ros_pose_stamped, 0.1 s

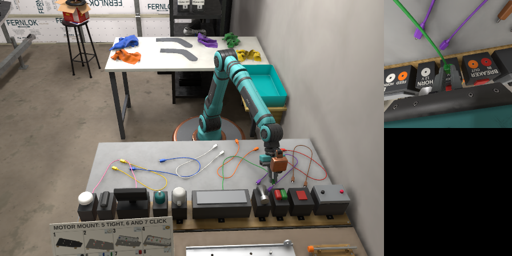R 824 316 86, 57 12 -82, -21 98 0, 13. Camera 1807 1 1209, -76 -6 -65, -9 100 1
pose: {position: {x: 0.8239, y: 0.3159, z: 0.0861}, orientation: {x: -0.099, y: 0.948, z: 0.030, w: 0.302}}
gripper: {position: 0.0131}

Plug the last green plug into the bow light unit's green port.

pose: {position: {x: 0.8388, y: 0.3287, z: 0.0646}, orientation: {x: -0.064, y: 0.950, z: 0.020, w: 0.306}}
gripper: {position: 0.0002}
